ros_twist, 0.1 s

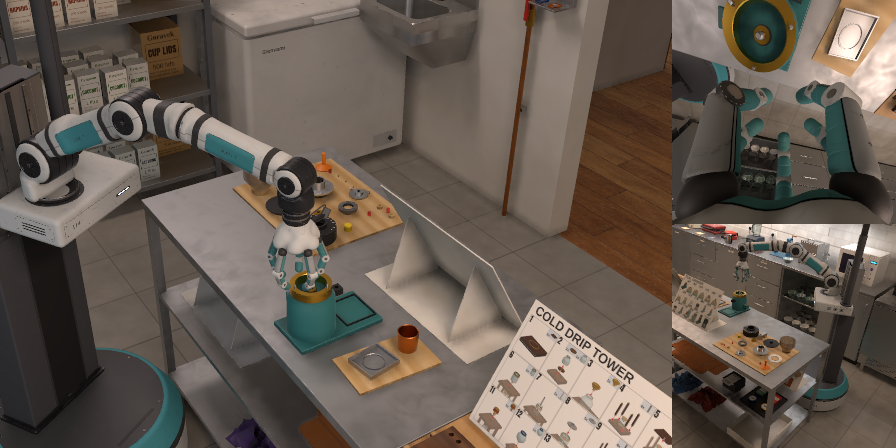R 772 -28 1010, 0 0 -100, 39 -92 0, 55, tips 0 -35 147, 34 -11 147, 21 29 146, -21 29 146, -34 -11 146. Base. Camera 1516 -1390 2146, -36 76 -54, 90 44 1

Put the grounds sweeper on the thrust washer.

twist: {linear: {x: -0.005, y: 0.003, z: 0.005}, angular: {x: 0.00, y: 0.00, z: 0.00}}
gripper: {position: 0.055}
thumb: {thumb_x: 0.000, thumb_y: 0.000, thumb_z: 0.000}
index: {index_x: 0.000, index_y: 0.000, index_z: 0.000}
middle: {middle_x: 0.000, middle_y: 0.000, middle_z: 0.000}
ring: {ring_x: 0.000, ring_y: 0.000, ring_z: 0.000}
little: {little_x: 0.000, little_y: 0.000, little_z: 0.000}
cmd_vel: {linear: {x: -0.119, y: 0.067}, angular: {z: 0.00}}
